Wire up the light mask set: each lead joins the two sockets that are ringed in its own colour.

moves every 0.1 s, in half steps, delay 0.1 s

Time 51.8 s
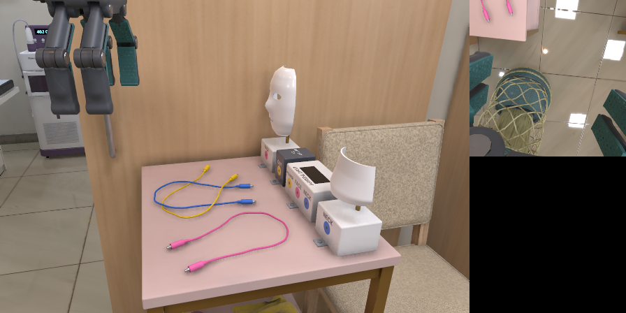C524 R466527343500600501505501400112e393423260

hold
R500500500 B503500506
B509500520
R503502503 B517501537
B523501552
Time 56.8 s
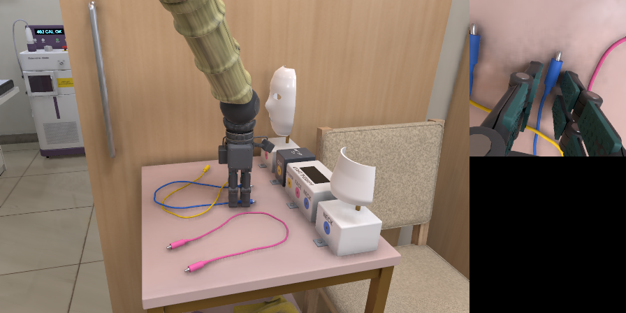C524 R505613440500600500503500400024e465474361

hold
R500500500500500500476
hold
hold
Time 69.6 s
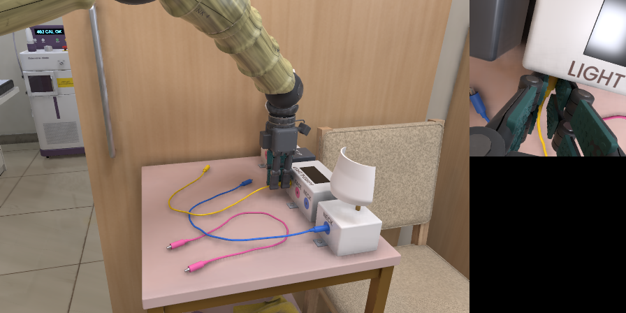C524 R530606449500600500522500402011e472490362

R499500502500500500523
R502500501
hold
R497498501500500500515
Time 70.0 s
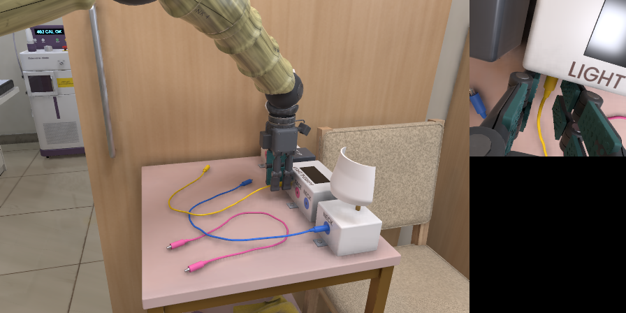C524 R530606449500600500522500402034e472490362

R481486497
R466474494500498500500
R448468502500486500500
R438472517499472502500
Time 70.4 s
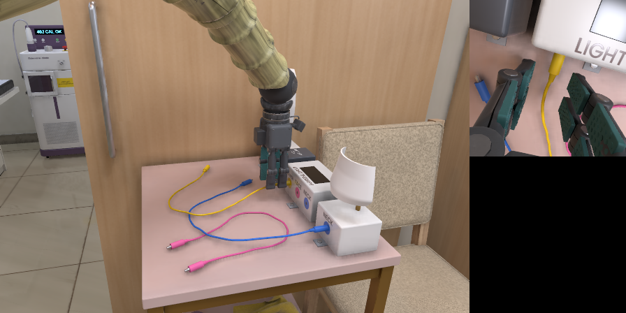C524 R525603448501600500524500403040e471486361

R436486542499452502500
R439500560500438500500e496514521
R453508553500446500500e500524522
R472506534499462502500
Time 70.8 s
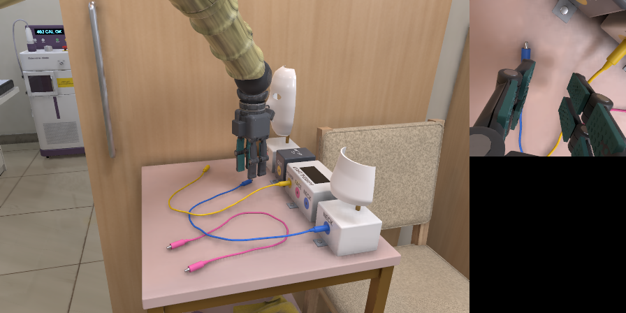C524 R512601458501600500558499418040e468482363

R489502517502480501500
R496502507502494501500
hold
hold
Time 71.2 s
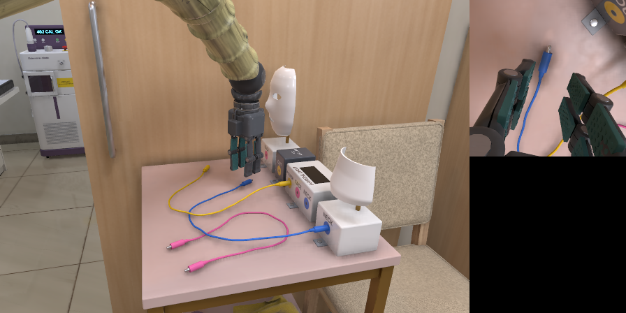C524 R510601461500600500568500426040e468485365

R493516503500502500484
R489532505
R489542505
R495542504
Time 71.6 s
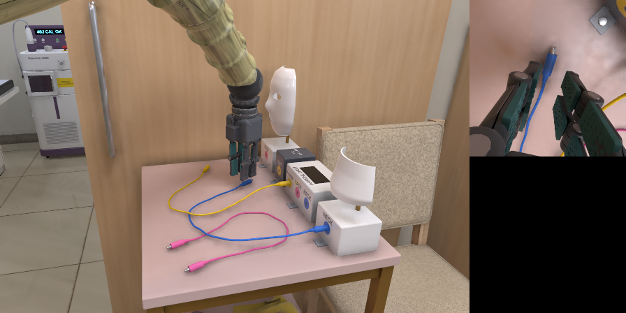C524 R508606462500600500567500426023e468487367

R496538502
R497528501
R500516500
R500510500
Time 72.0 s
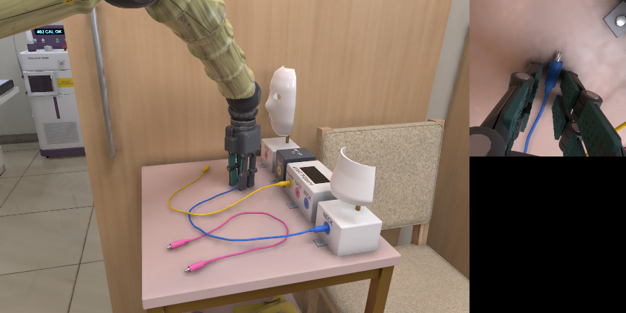C524 R508613462500600500567500426024e469491369

hold
hold
hold
R500504500500500500490
R500504500500500500490
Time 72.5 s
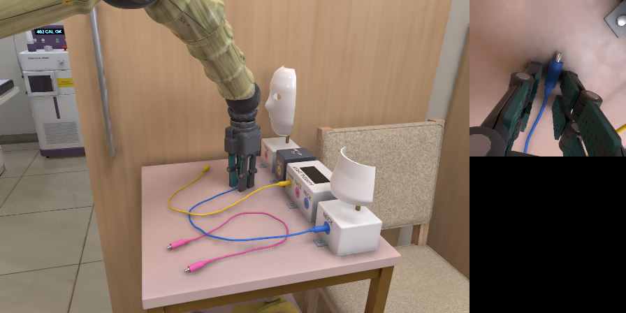C524 R508613462500600500567500426024e469491369

R500504500499500502490
R500504500500500500493
R500504500500500500494
R499504502500500500494
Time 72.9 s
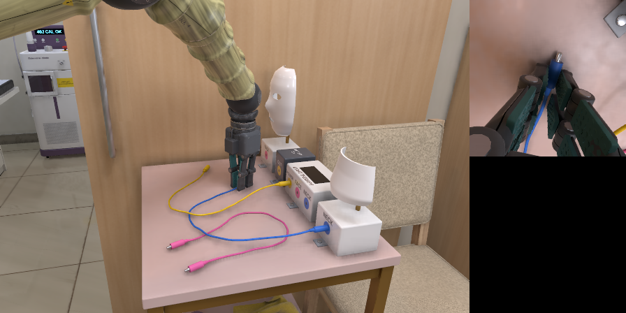C524 R508613462500600500567500426011e469491369

hold
hold
hold
hold
R499484497e504494491
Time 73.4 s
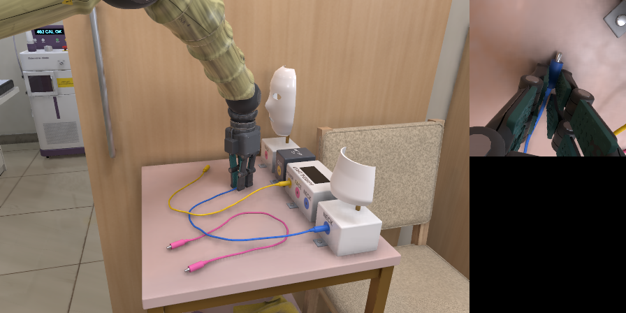C524 R508613462500600500567500426011e469491370

R503464492500502500500
R513450470500510500500
R521450447500518500500
R532464423499526502500
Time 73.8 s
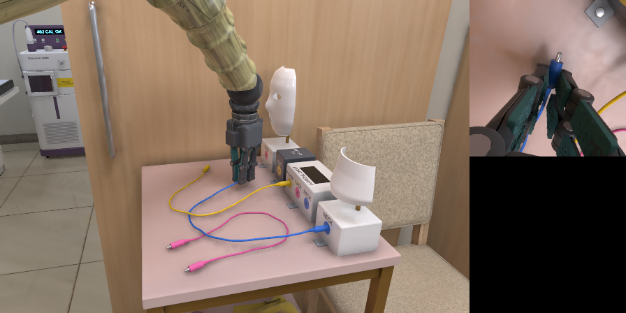C524 R509606458501600500563500422011e469487366

R539480406499532502500e515464433
R540492400500534500500e516468429
R540500399500534500500e513474437
R540506404499534502500e512480443
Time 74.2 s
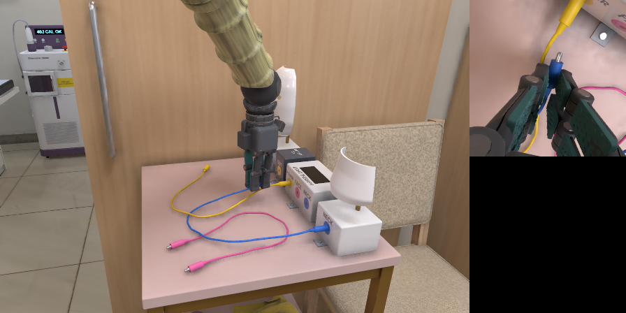C524 R517602438500600500543500410011e471477352

R535512411499530502500e510486449
R528512432498522499500e505490463
R517506456498516499500
R508500481
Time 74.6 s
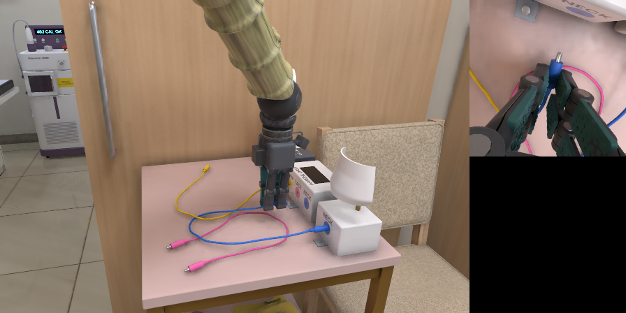C524 R524605421500600500524500403010e473474341

hold
hold
R512506511
R525510517
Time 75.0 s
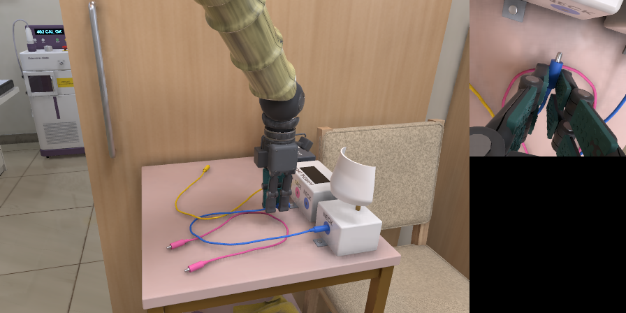C524 R525605419500600500522500402011e473474340

R531510518
R531506515
R525500509
R521498504
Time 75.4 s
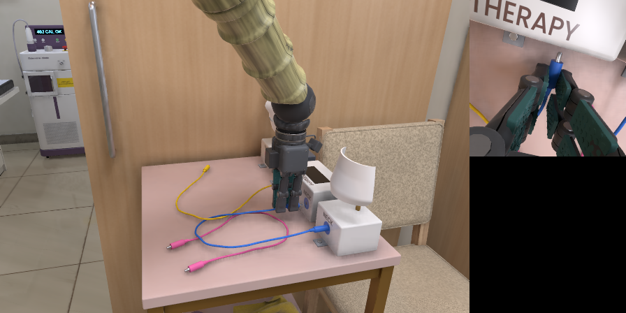C524 R531607423500600499522500403011e475479343

R519500503
R518500505
R524500507
R523502505
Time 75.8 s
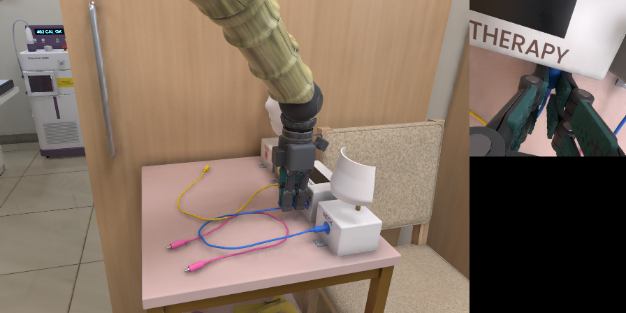C524 R535606423499600499522499402011e476482344

R516502506
hold
hold
R509502504e503502492
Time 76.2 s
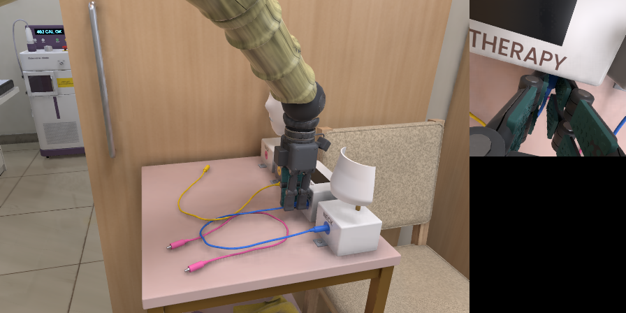C524 R535606423499600499522499403011e476483345

R503502502
R500502500
R497502501
hold
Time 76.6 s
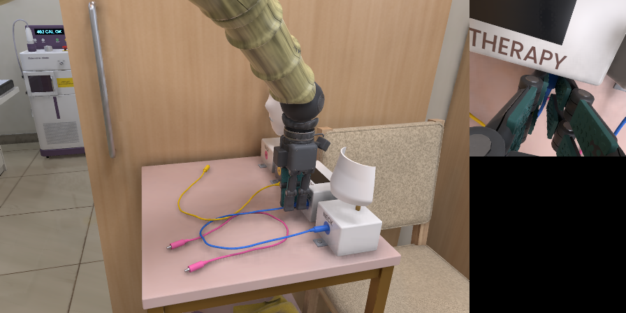C524 R535606423500600500522500403011e476482343

hold
R499502502500500500523
R502502501
hold
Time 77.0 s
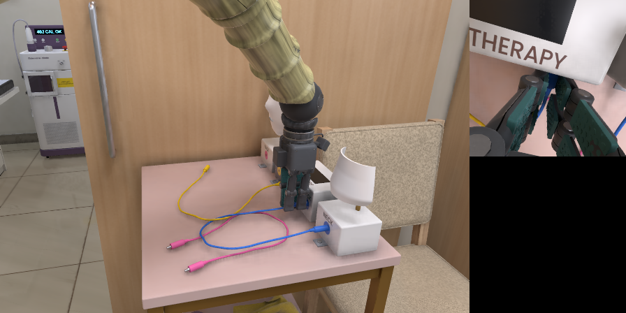C524 R535606424501600500522499402014e476482344

R497498501502500501518
R481484497
R464472493500498500500
R449466505498492499500
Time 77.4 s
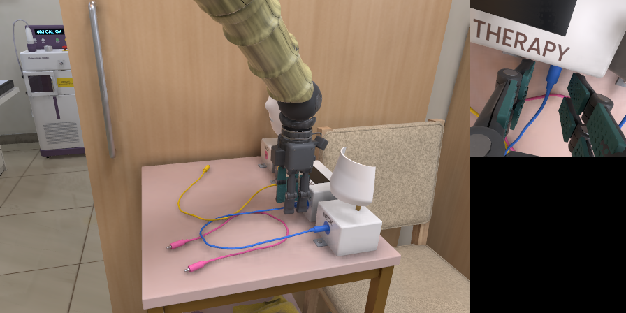C524 R533605423500600500522500402040e476481343

R437470523500484500500
R429480553499470502500e484482521
R426492578499458502500e488502540
R426502597499452502500e490516555
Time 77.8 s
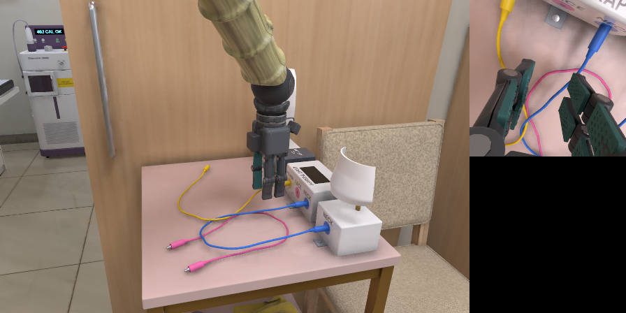C524 R519599431500600500538500408040e472473344

R427504603500450500500e488522562
R427504603500448500500e487526563
R428504601502448501500e486530565
R430506602502448501500e483532565
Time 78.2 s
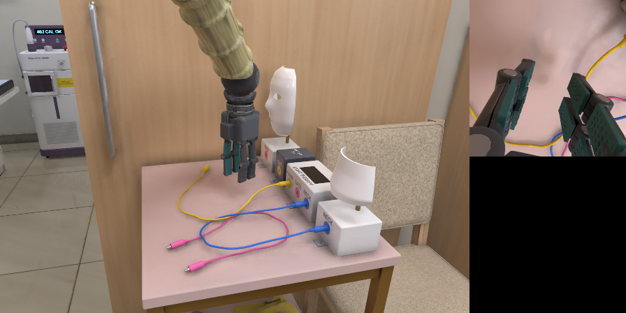C524 R504600453500600499570499429040e469477357

R430506602500450500500e479534568
R429504599500450500500e477536567
R434504593502454501500e478536562
R452504569502466501500e482528546
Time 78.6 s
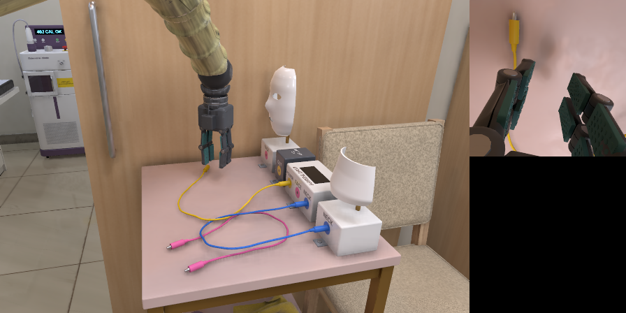C524 R489601475500600499592500460040e464484372

R471502543503478499500e488516528
R485500519
R496498502500498500500
hold
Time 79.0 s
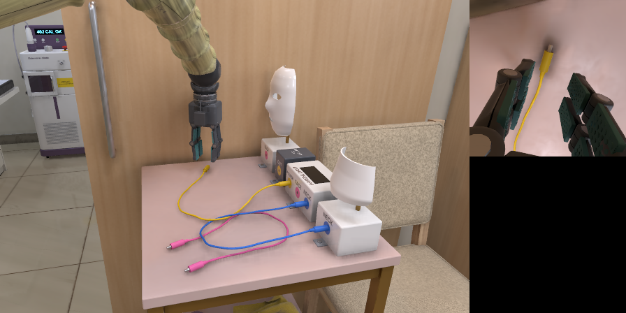C524 R483601483500600500596500473040e461488379

R500500500
R500504500500500500484
R494516501
R490532501
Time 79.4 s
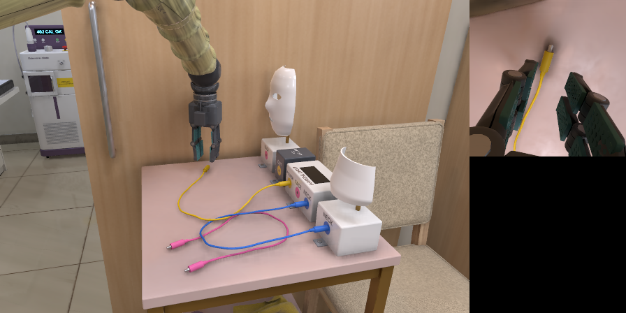C524 R483602483500600500596500474025e461489380

R490542501500502500500
R493542503
R494534501
R498528499
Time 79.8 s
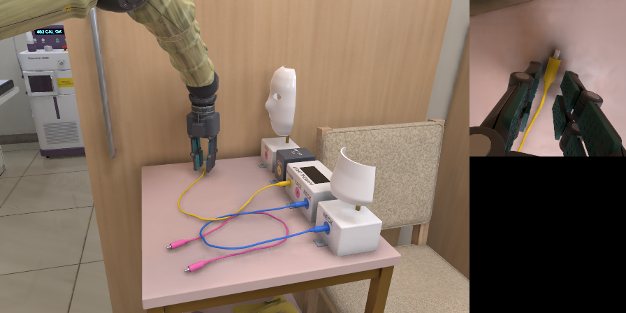C524 R481611484500600499596500473024e461493383

R501516498e506514499
R500510500
R500506500500500500490
R500504500500500500476
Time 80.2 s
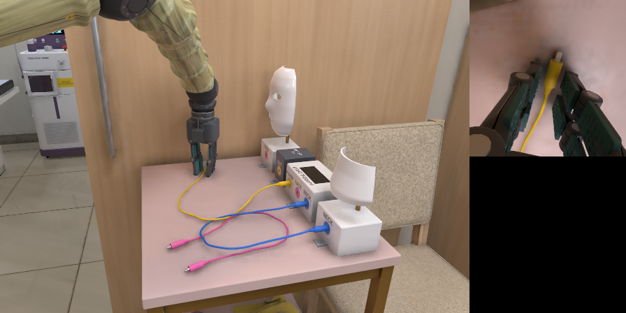C524 R481613483500600500596500473024e462495382

hold
hold
hold
hold
R501484498
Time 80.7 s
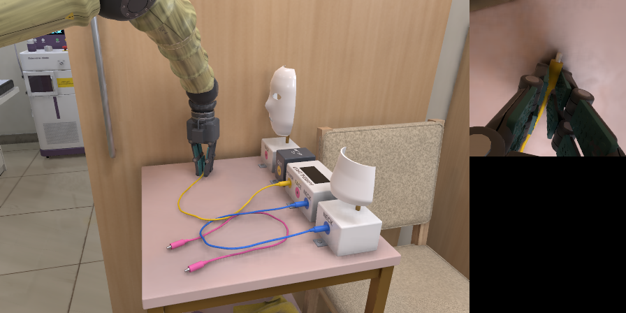C524 R481613484500600500596500473010e462495382

R505464496500506500500
R523450487500520500500
R540452476500538500500
R559466465500556500500e509474472
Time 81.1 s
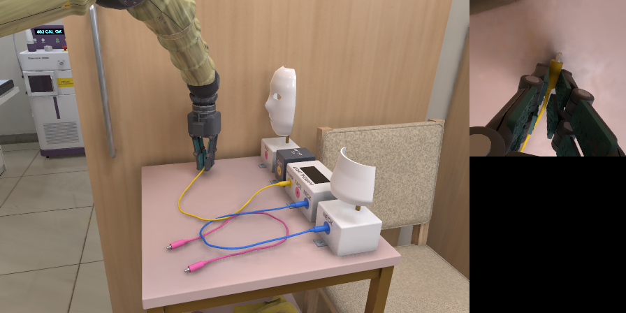C524 R483607482500600500594500466010e461490380

R572482457500566500500e512482472
R577494453500570500500e512490474
R576498454500572500500e510494481
R576506454498572499500e510500485
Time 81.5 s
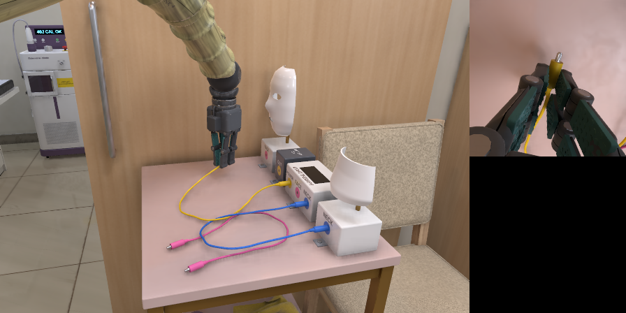C524 R500602472500600500564500423010e464486374

R571510458498564499500
R552512469500548500500
R533506483501530498500
R516504491499516497500
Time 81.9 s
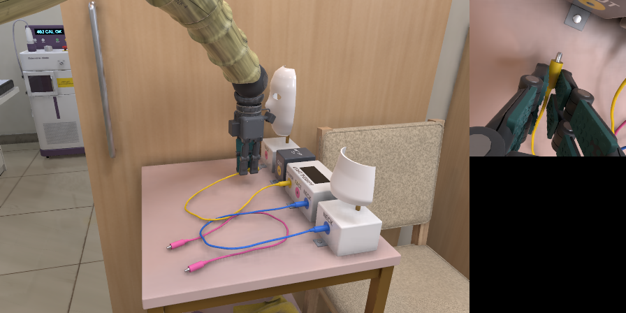C524 R512604465499600500529500404010e466487372

hold
hold
hold
R512502508
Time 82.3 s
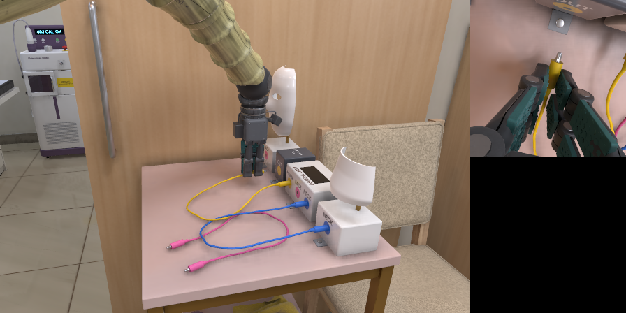C524 R514605463501600500522500402010e465487372

R526506515
R533508515
R533506512500498500500
R526500508
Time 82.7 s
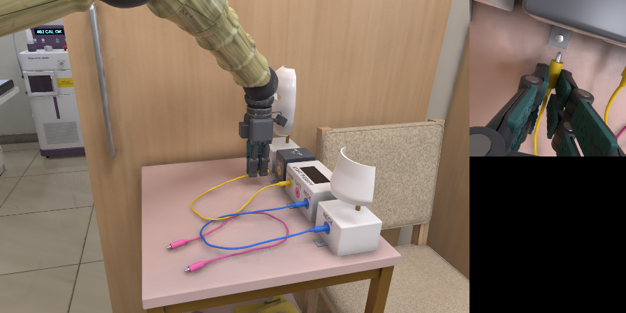C524 R519606466500600499522499402010e466492374

R521500504
R521498504
R520500506
R520500506
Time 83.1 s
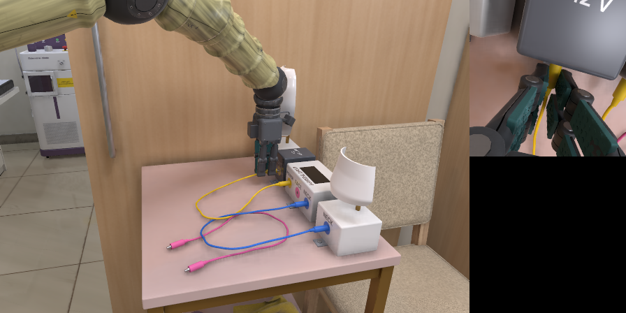C524 R524606467500600499522499403010e466497376

R523500505
R523500505
hold
hold
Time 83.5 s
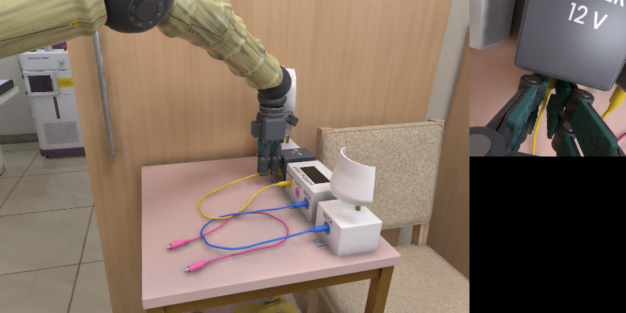C524 R526606467499600499522499403011e466499377

R508500503e506500492
R502500501e505494489
R500500500e502492494
R497500501e499494497
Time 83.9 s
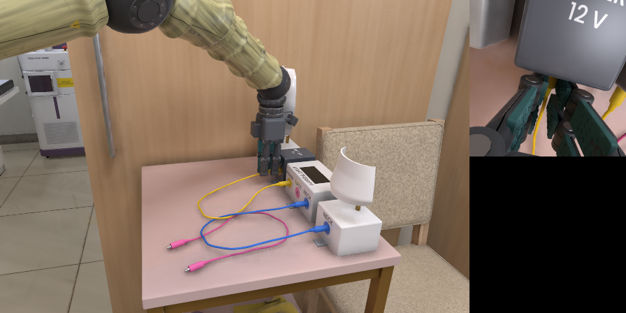C524 R526606467500600499522499403011e467499376

R496500499e499494497
Re498496499
hold
hold
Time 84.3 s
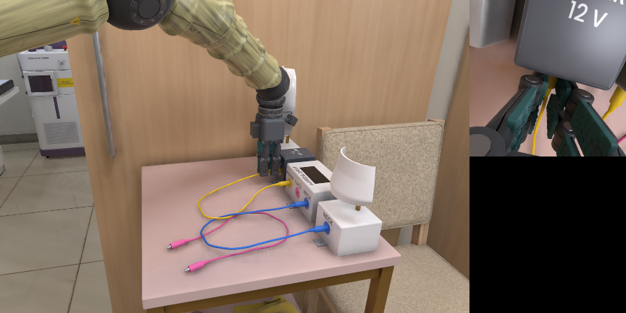C524 R526606467501600500523499403011e467498375

R499498502501500503523
R502498501
R502500501500500500500
R496498499500500500506
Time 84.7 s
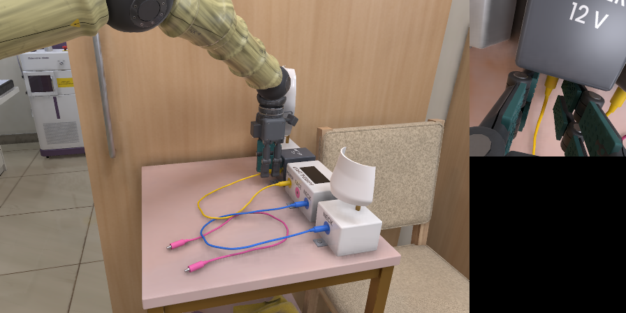C524 R526606467500600500523500403034e467499375

R481486497
R466472490500498500500
R454466482500490500500
R450468474500476500500
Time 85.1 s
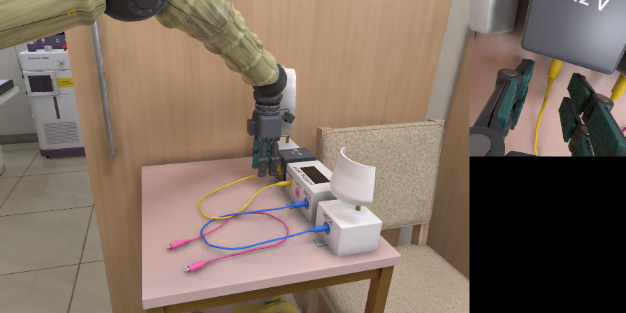C524 R522603466500600500523500403040e467493374

R454478465500454500500
R461490455500436500500e516464443
R464498450499424502500e524480439
R468500447499420502500e525486437
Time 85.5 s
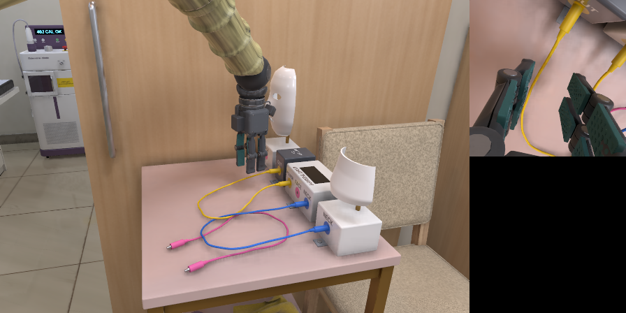C524 R512598459501600500552500415040e467482365

R469502448499420502500e523490436
R469502448499420502500e522494438
R469502448499420502500e522498438
R469502448499420502500e520500437
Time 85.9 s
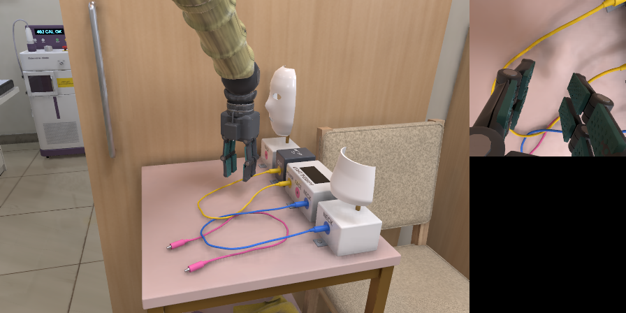C524 R505599448500600500592500460040e472479351

R469502448499420502500e518500440
R468502450500420500500e518502440
R468502450500420500500e517504439
R469504448499420502500e515508441
